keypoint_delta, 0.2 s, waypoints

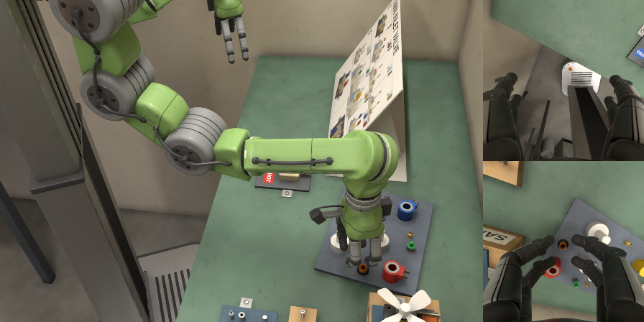R 147 831 601, -1 100 0, -14 0 99, 23, tips 18 -19 147, 18 19 147, -18 19 147, -18 -19 147. L -90 718 1208, 0 100 0, 25 0 -97, 126, tips 18 74 147, 18 -74 147, -18 -74 147, -18 74 147. Base. Camera 908, -6 69 72, 100 9 0

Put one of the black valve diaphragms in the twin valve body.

R499536499503500496502500505t500500500i500500500m500500500r500500500 L501500500499500499499500499
